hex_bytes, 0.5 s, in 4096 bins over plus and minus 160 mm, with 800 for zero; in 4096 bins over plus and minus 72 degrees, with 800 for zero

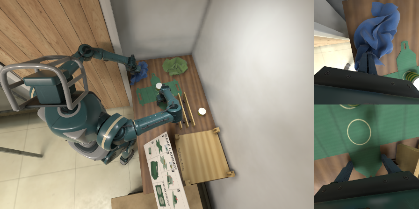R 95 1166 542, 0 100 0, 96 0 29, 83. L -144 1105 789, 3 97 25, 98 2 -19, 2. Base. Camera 1179, 4 91 41, 100 -4 0

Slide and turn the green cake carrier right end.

6977E98027FF80373353590F88B8D680A8277C1FF9800800800
